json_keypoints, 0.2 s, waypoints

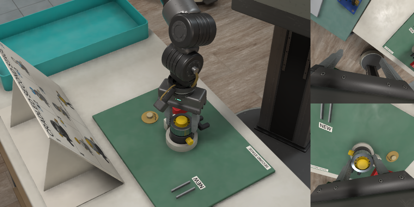R 573 -57 75, 0 0 -100, 20 -98 0, 59. L 531 343 239, 0 0 -100, 0 -100 0, 110. Camera 1307 438 1024, -56 -44 -70, -59 80 -3
{"right": {"points": [573.1, -56.7, 194.7, 565.2, -18.1, 74.6, 581.1, -95.6, 74.7]}, "left": {"points": [531.3, 343.3, 359.1, 531.3, 278.3, 239.1, 531.3, 408.3, 239.1]}}

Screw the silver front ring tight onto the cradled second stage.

{"right": {"points": [573.7, -56.7, 194.4, 566.5, -22.8, 74.4, 580.4, -90.7, 74.4]}, "left": {"points": [531.8, 343.3, 359.0, 531.8, 278.3, 239.0, 531.6, 408.3, 239.0]}}
